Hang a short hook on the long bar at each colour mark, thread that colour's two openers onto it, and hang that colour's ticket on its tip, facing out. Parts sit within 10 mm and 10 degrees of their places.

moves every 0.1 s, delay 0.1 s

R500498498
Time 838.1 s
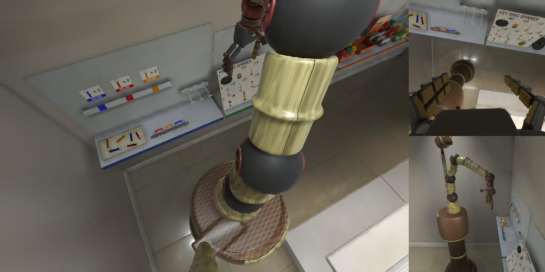C563 R538639398500600500580500560132e531531300

B503502500
B510506500
B519511500
B528516500
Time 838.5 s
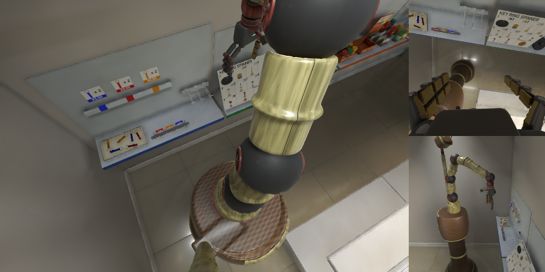C563 R536639399500600500580500560132e528532302

B533519500
B534520500
B532518500
B526515500
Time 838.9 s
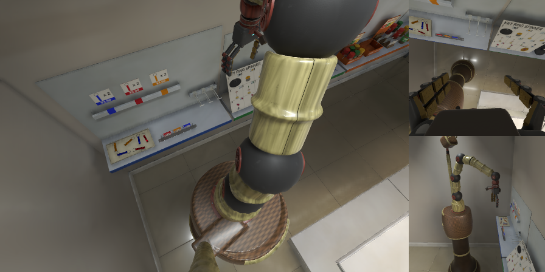C563 R538639398501600499580500560132e534531299

B517510500
hold
hold
hold
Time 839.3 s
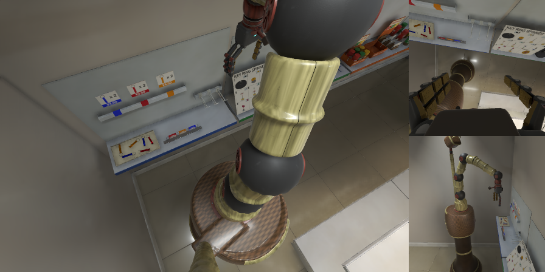C563 R539639397500600500580500560132e532531299

hold
hold
hold
hold
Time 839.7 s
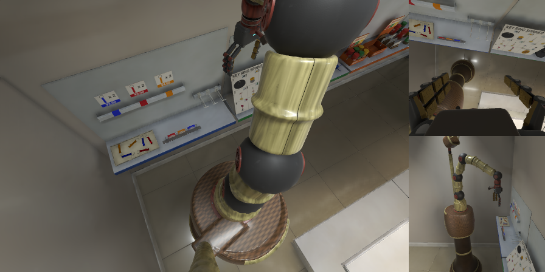C563 R537639398500600499580500560132e531531300

hold
hold
hold
hold
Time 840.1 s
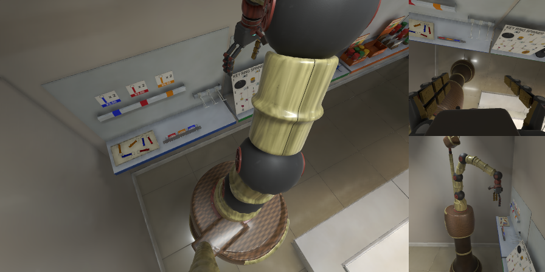C563 R538639398500600500580500560132e531531300

R499500499
R499503499e500505503
R499506498e500509502
R500510497e500514502
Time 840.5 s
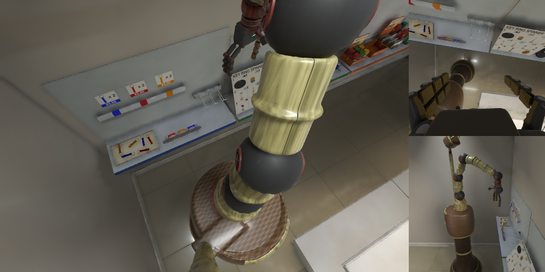C563 R538639398500600500580500560132e531531300

R500514497e500517502
R500518498e500521503
R500522498e500523504
R500525498e500524504
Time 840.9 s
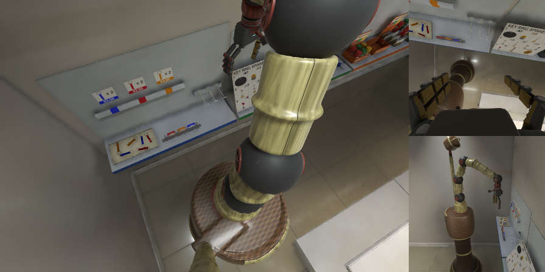C563 R538639398500600500580500560132e531532301

R499526498e500524504
R499524498e500524504
R500521498e500523503
R500519498e500522502
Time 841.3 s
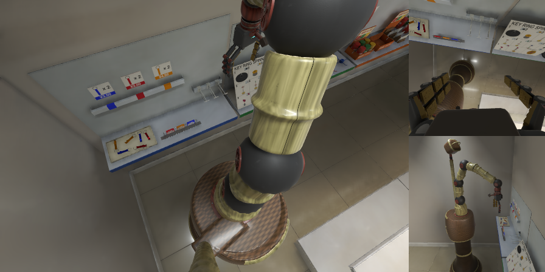C563 R538641398500600499580500560132e531532301

R500518498e500522502
R500519498e500522503
R500519498e500522503
R500519499e500522503
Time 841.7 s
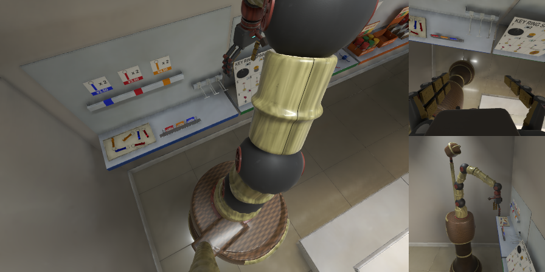C563 R538641398500600500580500560132e531532301

R499520499e500522503
R499520498e500522503
R500520498e500522502
R500519498e500522502
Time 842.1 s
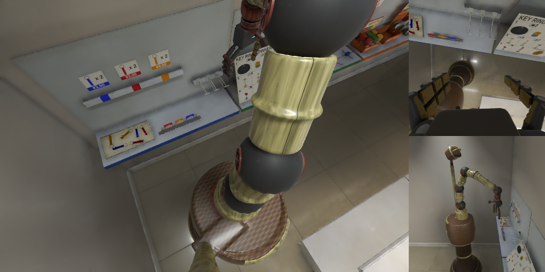C563 R538641398500600500580500560132e531532301

R500518498e500522502
R500518498e500522502
R500520498e500522503
R500521498e500522503
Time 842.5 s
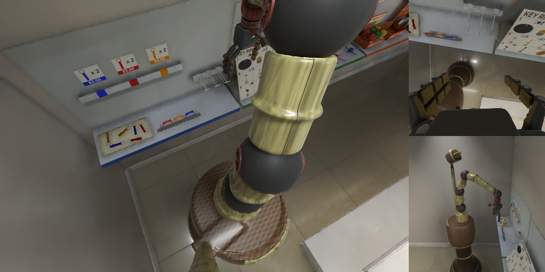C563 R538641398500600500580500560132e531532301

R500520498e500522503
R500518499e500522502
R500519499e500522502
R499518498e500522502
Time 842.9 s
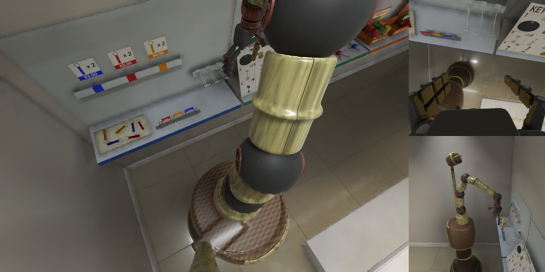C563 R538641398500600500580500560132e531532301

R499519498e500522502
R500519498e500522502
R500520498e500522503
R500520498e500522503
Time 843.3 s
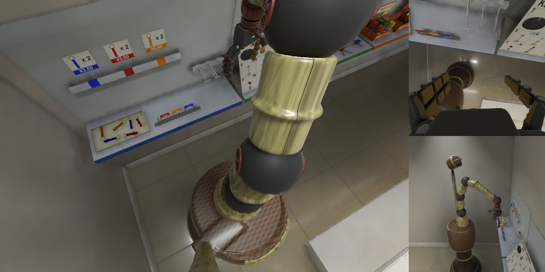C563 R538641398500600500580500560132e531532301

R500520499e500522503
R500519499e500522502
R500519499e500522502
R499519498e500522502
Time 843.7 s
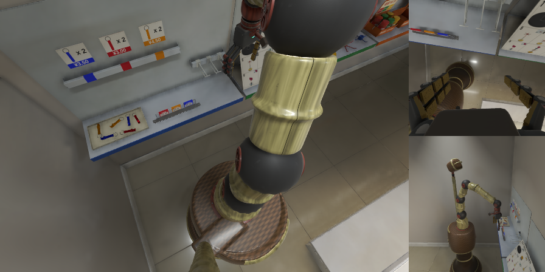C563 R538641398500600500580500560132e531532301

R499519498e500522502
R500516498e500521501
R500512498e500519500
R500507498e500514501
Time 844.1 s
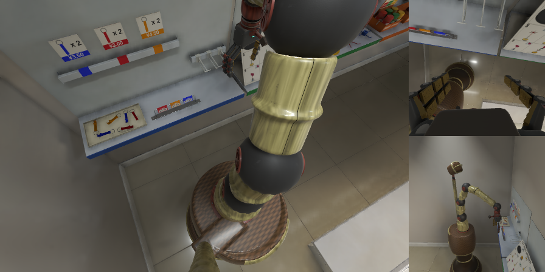C563 R538640398500600500580500560132e531532301

R500503499
R500500499
hold
hold
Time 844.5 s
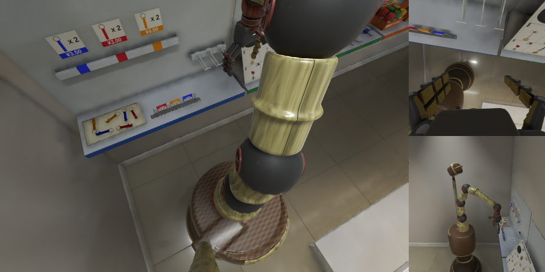C563 R538639398500600500580500560132e531532301

hold
hold
R495501503500500500460
R489503509500501500460
R479508520500502500460
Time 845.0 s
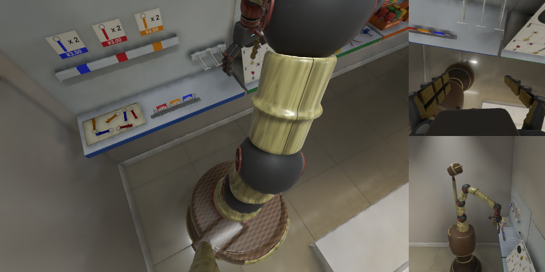C563 R536640400500600500580500560132e530532303

R470511530501503500500
R463514537501504500500
R460515539501505501500
R459516539501505501460
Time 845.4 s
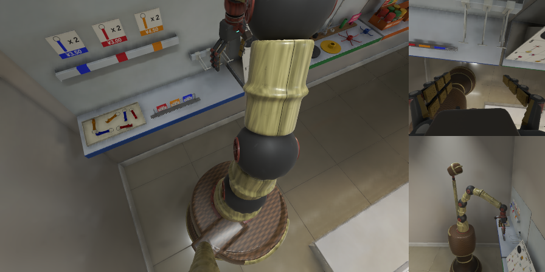C563 R522646414501600499583500555119e526538317

R459515539502506501460
R459515539502506501460
R461514538502506501460
R466512533502505501460
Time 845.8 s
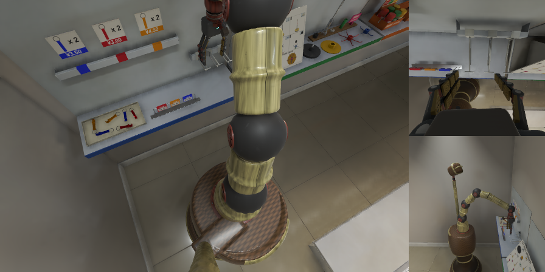C564 R506653430500600500588500548083e520547332

R473509526502505501460
R482505517501504501460
R489502510501502501464
R495500504
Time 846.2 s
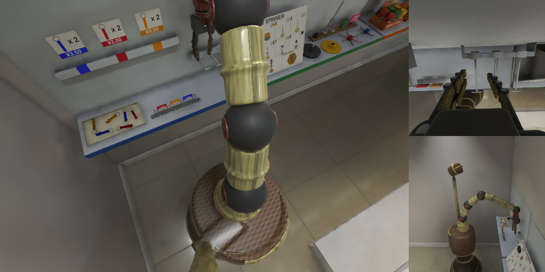C564 R498656439500600500590500543046e516553340

hold
hold
hold
hold
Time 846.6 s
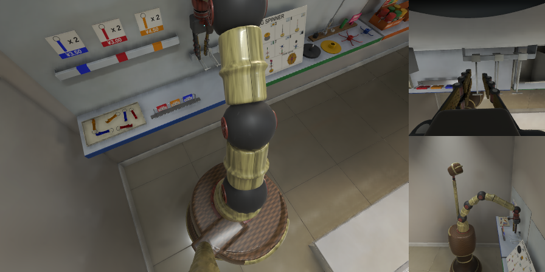C564 R497657439499600501590500543029e516553340

hold
R500497498
R500496497
hold
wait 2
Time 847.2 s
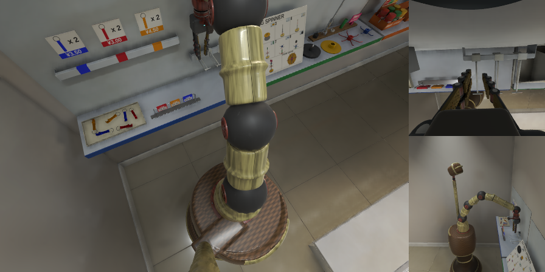C564 R497656439499600501590500543029e516552340

R500505499
R500512498
R501520498
R501522498
R500524498
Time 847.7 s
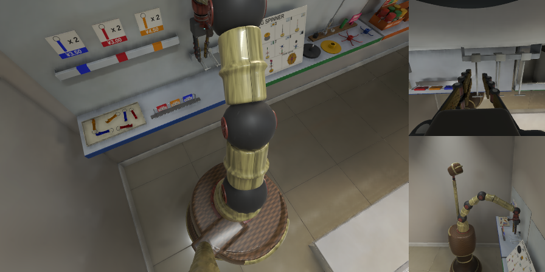C564 R497662439499600501590500543028e516555342

R499522499
R499517499
R500511499
R501505498
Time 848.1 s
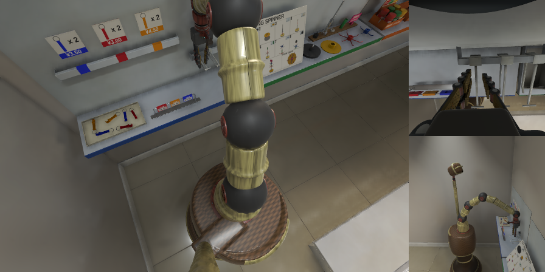C564 R497671439499600501590500543028e515557344

hold
hold
R499498499500501500472
hold
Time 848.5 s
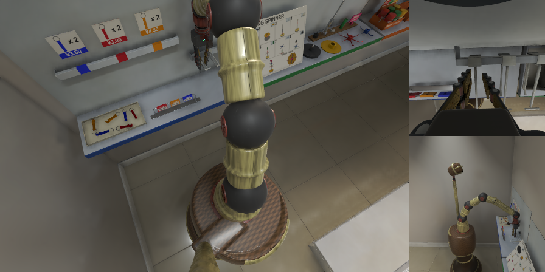C564 R498672439499600501590500543028e515558344

hold
hold
hold
hold
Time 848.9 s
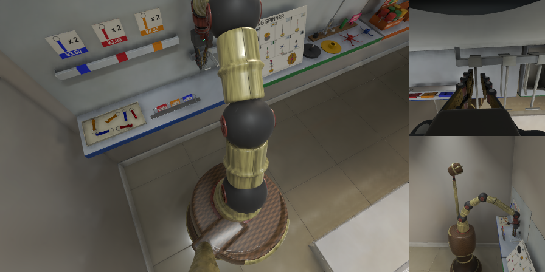C564 R497672439499600501591500543010e515558344

hold
hold
hold
hold
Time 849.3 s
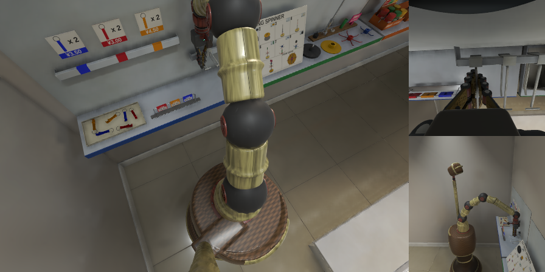C564 R497672439499600501590500543003e515558344

hold
hold
R500491498
R500482498
R500472498
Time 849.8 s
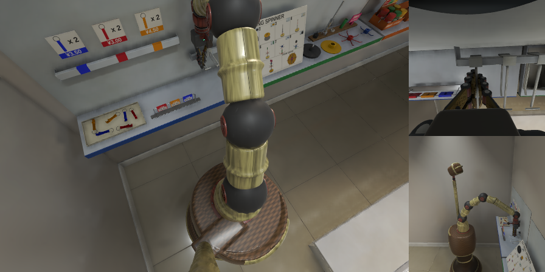C564 R497671439499600501590500543003e515557343

R498467496
R491463486501501499500
R482461475501501498500
R474460464501501498500
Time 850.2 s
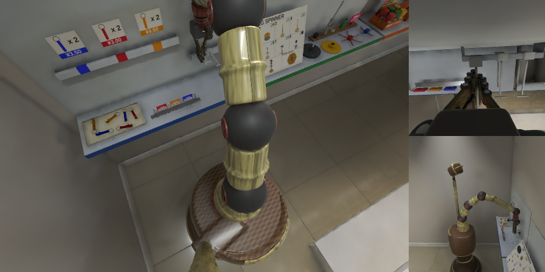C564 R495658435500600502591499542003e514550335

R467460459500502499500
R461461461501501500500
R456462466501500501500
R450466474502499502500
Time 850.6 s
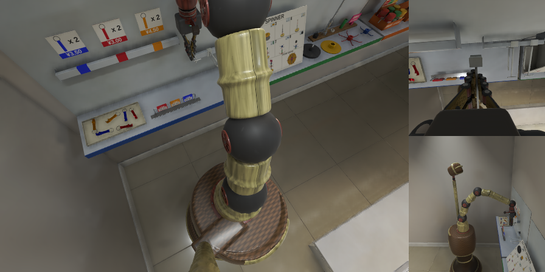C563 R479641420501600504591497541003e511541321

R446470483502499503500
R449479493502498503500
R456488501501498503500
R469496504
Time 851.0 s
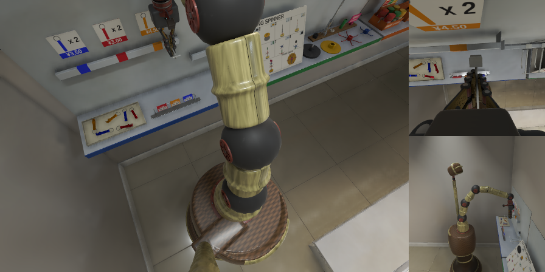C563 R461632416499600507591498542003e506540319

R481498504
R492498502
hold
hold
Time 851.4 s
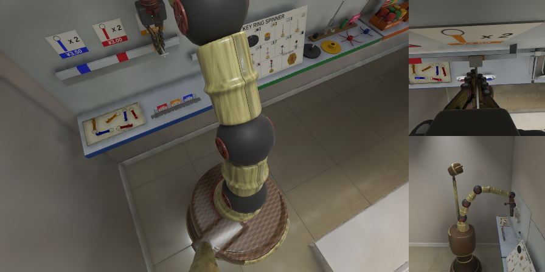C563 R454632417498600507590499543003e504542320

R501498500500500501500
R501499500
hold
hold
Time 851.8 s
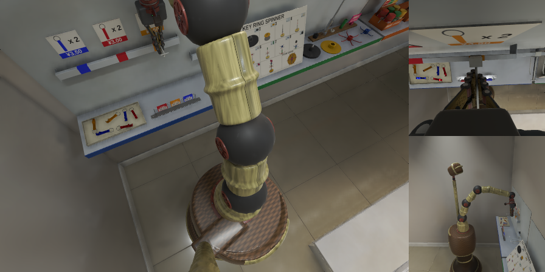C563 R453632417497600507590500543003e503542320

hold
hold
R502498499
hold
hold
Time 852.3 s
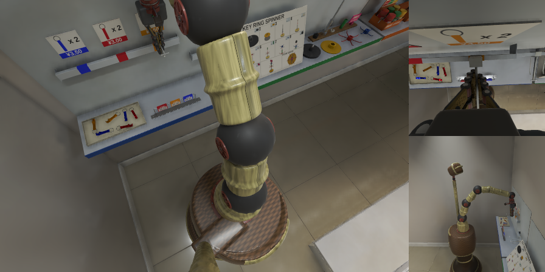C563 R454632417497600507590500543003e504542320

hold
R500499500
R500501500
R501503501501499500500
R501504500
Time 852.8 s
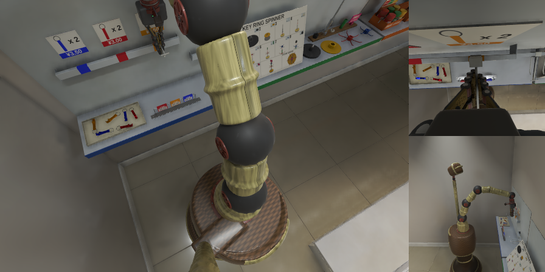C563 R454633418497600507590500543003e503542320

R501504500
R500503500
R500503501498500500500
R500502501496500499500
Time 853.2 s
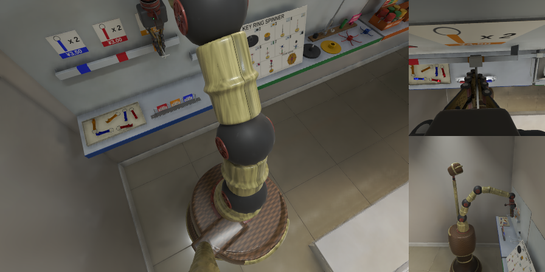C563 R453635418497600507590500543003e503543322

R501503500496500498500
R501505500496500497500
R501498499501500501500
hold
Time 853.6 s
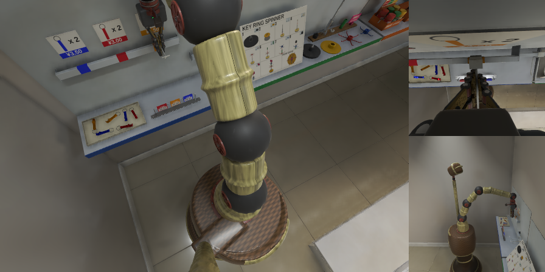C564 R453635418497600505590500543003e502544323

hold
R501498499
hold
hold
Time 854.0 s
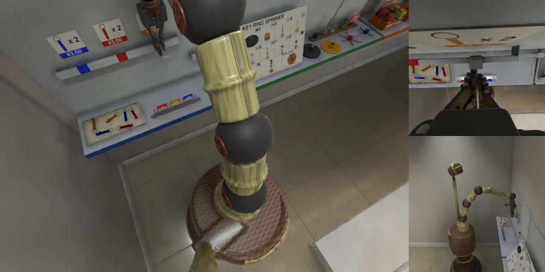C563 R453635419497600505590500543003e503543322

hold
R502498497
hold
R501501499500500499500
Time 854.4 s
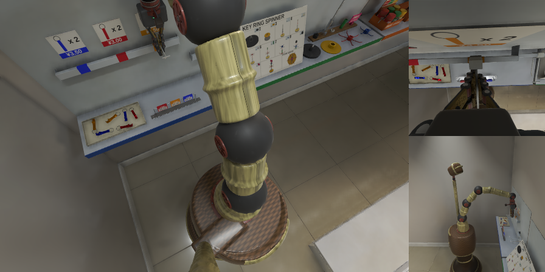C563 R454635418497600506590500543003e503543322

R500502500498500499500
R499503500497500498500
R500503500496500498500
R500503500496500498500
